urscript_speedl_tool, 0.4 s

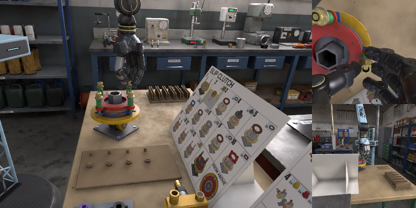R -100 277 831, 0 100 0, 55 0 83, 14, tips 0 -16 175, 30 9 176, 0 21 179, -30 9 176. Base. Camera 1308, 2 41 91, 100 -4 0

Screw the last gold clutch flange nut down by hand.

speedl(in_tool([0.006, 0.001, 0.001, 0.01, 0.00, 1.92]), a=5)
rq_move(255)
set_thumb([0.000, -0.004, 0.001])
set_index([0.000, 0.003, 0.001])
set_middle([0.000, 0.005, 0.002])
set_ring([0.000, 0.003, 0.001])
set_base([0.000, 0.000, 0.000])
